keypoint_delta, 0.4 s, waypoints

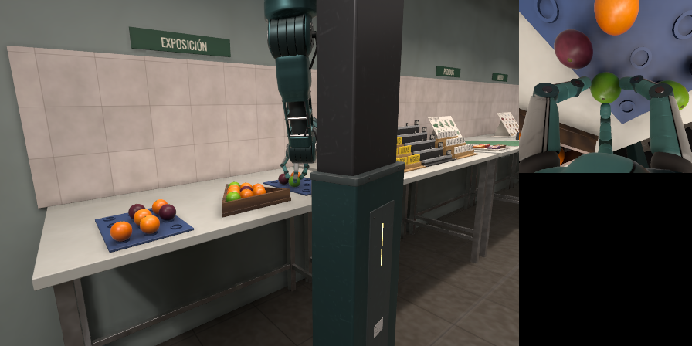R 146 267 1251, -6 99 14, 83 13 -55, 49, tips 0 -34 152, 28 16 151, -28 16 151. Base. Camera 323, -1 19 98, 100 4 0

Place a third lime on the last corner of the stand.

R500504500513501492488497509t500503500i498499500m502499500 B500500500
